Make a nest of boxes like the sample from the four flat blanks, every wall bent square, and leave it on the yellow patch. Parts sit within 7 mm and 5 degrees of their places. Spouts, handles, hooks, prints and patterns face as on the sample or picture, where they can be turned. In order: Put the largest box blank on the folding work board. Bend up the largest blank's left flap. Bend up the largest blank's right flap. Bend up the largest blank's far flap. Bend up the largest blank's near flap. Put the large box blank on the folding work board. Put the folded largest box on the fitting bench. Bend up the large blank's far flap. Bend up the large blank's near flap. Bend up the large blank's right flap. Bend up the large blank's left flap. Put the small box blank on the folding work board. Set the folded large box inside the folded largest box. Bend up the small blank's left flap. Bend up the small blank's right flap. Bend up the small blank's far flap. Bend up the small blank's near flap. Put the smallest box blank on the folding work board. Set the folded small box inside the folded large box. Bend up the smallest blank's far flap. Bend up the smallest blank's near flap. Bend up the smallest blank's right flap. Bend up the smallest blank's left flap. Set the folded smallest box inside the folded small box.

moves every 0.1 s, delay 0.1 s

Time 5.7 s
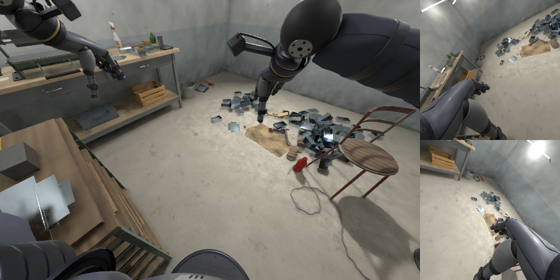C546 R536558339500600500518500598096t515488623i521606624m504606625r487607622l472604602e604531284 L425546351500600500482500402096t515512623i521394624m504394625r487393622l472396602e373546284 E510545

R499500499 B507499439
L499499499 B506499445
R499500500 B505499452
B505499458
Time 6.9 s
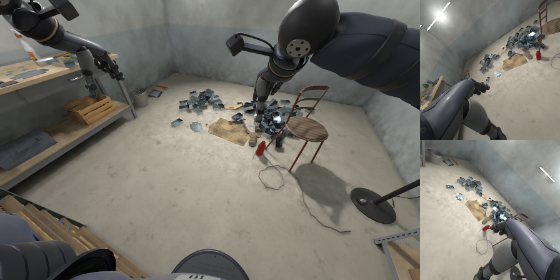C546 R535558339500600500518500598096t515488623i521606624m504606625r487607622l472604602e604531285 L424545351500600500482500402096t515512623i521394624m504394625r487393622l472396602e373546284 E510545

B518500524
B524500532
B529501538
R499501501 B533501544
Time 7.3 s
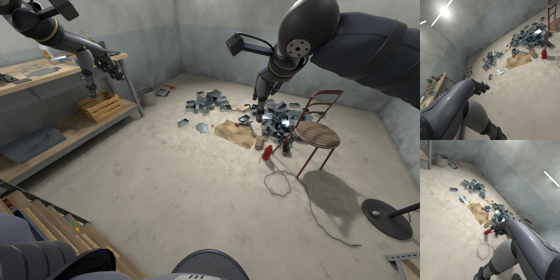C546 R535558339500600500518500598096t515488623i521606624m504606625r487607622l472604602e604531282 L424545351500600500482500402096t515512623i521394624m504394625r487393622l472396602e373546284 E510545

R499501501 L499501501 B537502549
B542502555
R499500501 L499500500 B547503559
B550503563
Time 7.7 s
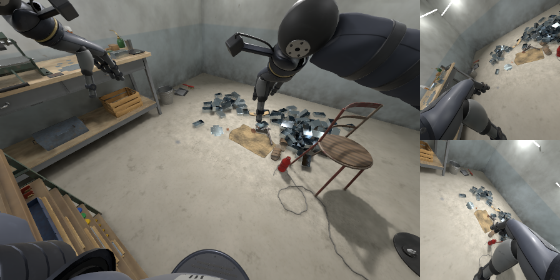C546 R535558339500600500518500598096t515488623i521606624m504606625r487607622l472604602e604531281 L424546350500600500482500402096t515512623i521394624m504394625r487393622l472396602e373546284 E510545

B554504567
B557505571
L498500500 B561505574
B563505574
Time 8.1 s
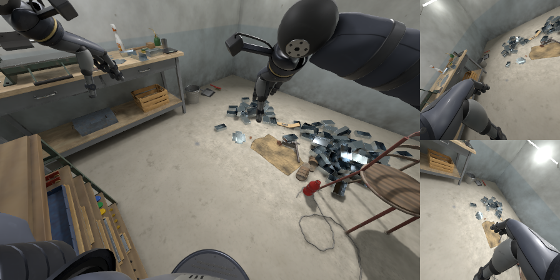C546 R535558339500600500518500598096t515488623i521606624m504606625r487607622l472604602e604531279 L424545350500600500482500402096t515512623i521394624m504394625r487393622l472396602e374546284 E510545

B566506576
R499500500 B568506580
R498500500 B569506580
B570506581
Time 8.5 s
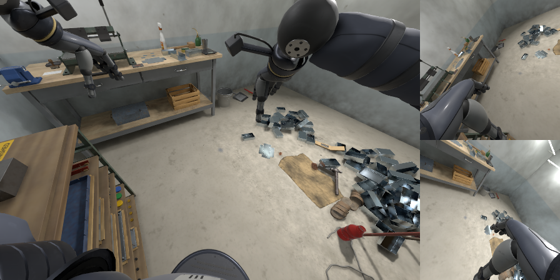C546 R535558339500600500518500598096t515488623i521606624m504606625r487607622l472604602e604531278 L424545350500600500482500402096t515512623i521394624m504394625r487393622l472396602e374546283 E510545

B572506582
B572507583
B572507583
B572507582
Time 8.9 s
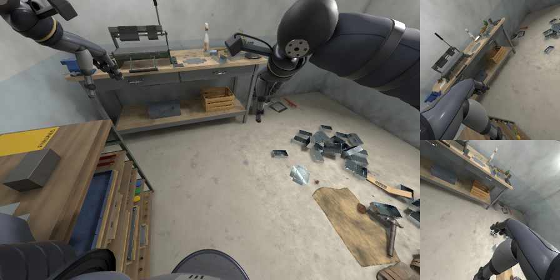C546 R535558339500600500518500598096t515488623i521606624m504606625r487607622l472604602e604531277 L424545350500600500482500402096t515512623i521394624m504394625r487393622l472396602e374546283 E510545

B572506580
B570506580
B569506579
B567506578
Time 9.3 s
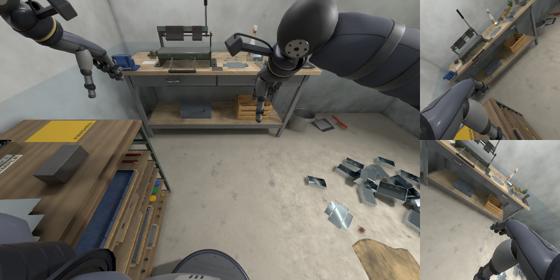C546 R535558339500600500518500598096t515488623i521606624m504606625r487607622l472604602e604531278 L424546350500600500482500402096t515512623i521394624m504394625r487393622l472396602e374546283 E510545

B565506575
B562506572
B560505567
B557504562
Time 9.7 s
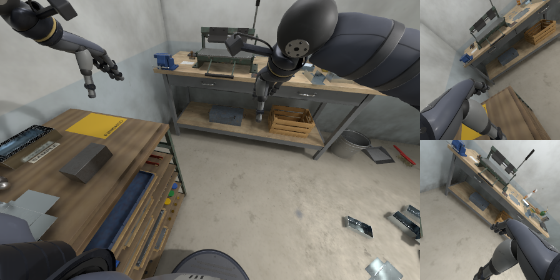C546 R535558339500600500518500598096t515488623i521606624m504606625r487607622l472604602e604531278 L424546350500600500482500402096t515512623i521394624m504394625r487393622l472396602e374546283 E510545

B554504558
L501500499 B550504555
B546503549
B541502542
